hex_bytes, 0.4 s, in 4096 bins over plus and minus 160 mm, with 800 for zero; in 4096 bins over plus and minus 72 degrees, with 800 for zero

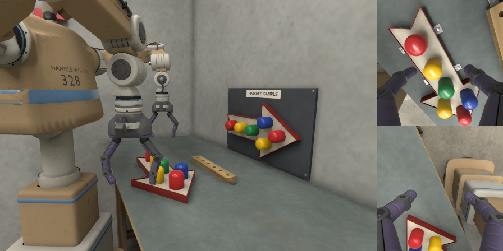R -126 200 492, 0 100 0, -100 0 2, 75, tips 0 -46 146, 0 45 146. L -113 200 990, 0 100 0, 100 0 -3, 74, tips 0 46 146, 0 -45 146. Base. Camera 351, 0 16 99, 100 0 0

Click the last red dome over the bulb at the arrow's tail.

done
